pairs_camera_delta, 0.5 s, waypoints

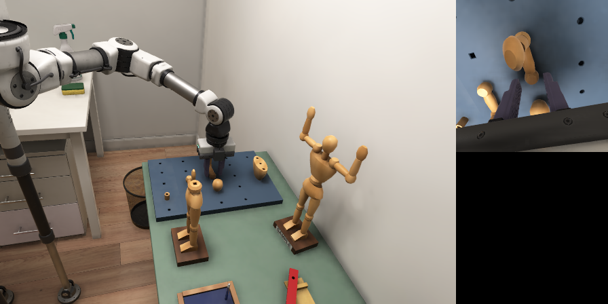R -48 64 1014, -11 81 58, 95 -8 30, 35. Base. Camera 1457, 11 -81 -58

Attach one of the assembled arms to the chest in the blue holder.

position x=-2 y=+13 z=+11 rotation rx=+0.0 ry=+0.1 rz=-0.2 grip=-35
